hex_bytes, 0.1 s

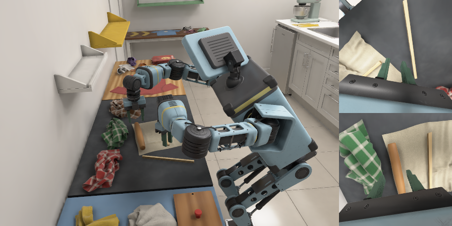R -207 705 1288, 0 100 2, 97 0 25, 58. L -40 736 1105, 0 100 0, -63 0 -77, 30. Base. Camera 1600, -2 46 89, 100 4 0

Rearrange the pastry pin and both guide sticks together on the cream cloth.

7A67FC83480080080078984885F81E80B809735BA6800800800
